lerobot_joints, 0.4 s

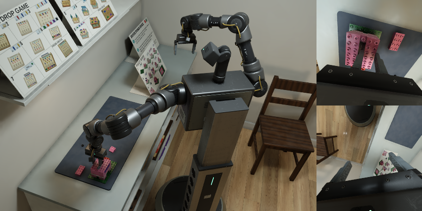R joints 155 -14 -132 84 -26 67 -155, 453 57 1298, 0 0 -100, 0 100 0, 110. L joints 76 133 -116 107 -52 -1 30, -12 671 891, 0 1 -100, 53 85 1, 31. Torso joints 788. Base. Camera -1102 649 2266, 73 -21 -66, -22 -97 6
{"right_j1.pos": 154.6, "right_j2.pos": -14.1, "right_j3.pos": -132.3, "right_j4.pos": 83.8, "right_j5.pos": -25.7, "right_j6.pos": 66.9, "right_j7.pos": -155.3, "right_grip.pos": 100, "left_j1.pos": 76.4, "left_j2.pos": 132.6, "left_j3.pos": -116.0, "left_j4.pos": 106.7, "left_j5.pos": -52.5, "left_j6.pos": -1.4, "left_j7.pos": 29.7, "left_grip.pos": 28, "t1.pos": 787.9, "forward.pos": 0.0, "left.pos": 0.0, "turn_left.pos": 0.0}

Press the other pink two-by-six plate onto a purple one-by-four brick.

{"right_j1.pos": 154.6, "right_j2.pos": -14.6, "right_j3.pos": -132.3, "right_j4.pos": 83.0, "right_j5.pos": -25.7, "right_j6.pos": 67.5, "right_j7.pos": -155.3, "right_grip.pos": 100, "left_j1.pos": 78.0, "left_j2.pos": 131.3, "left_j3.pos": -118.9, "left_j4.pos": 104.8, "left_j5.pos": -51.5, "left_j6.pos": -1.3, "left_j7.pos": 28.9, "left_grip.pos": 0, "t1.pos": 786.8, "forward.pos": 0.0, "left.pos": 0.0, "turn_left.pos": 0.0}
